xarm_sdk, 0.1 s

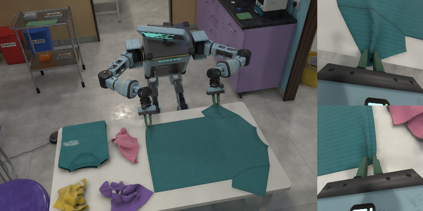R 660 -233 818, 50 -1 -86, -2 -100 1, 16. L 562 241 817, 50 0 -87, 0 -100 0, 16. Base. Camera 2050 -341 2172, -75 10 -65, 17 98 -5
right.set_servo_cartesian([660.3, -232.6, 817.5, 179.6, -30.3, -0.8])
right.set_gripper_position(120)
left.set_servo_cartesian([561.6, 241.2, 817.4, -180.0, -29.8, -0.2])
left.set_gripper_position(123)
base.move(0.0, 0.0, 0.0)

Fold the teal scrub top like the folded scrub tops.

right.set_servo_cartesian([660.6, -229.6, 814.6, 179.6, -30.3, -0.8])
right.set_gripper_position(82)
left.set_servo_cartesian([561.3, 238.2, 815.4, -180.0, -29.8, -0.2])
left.set_gripper_position(77)
base.move(-0.2, 0.0, 0.0)
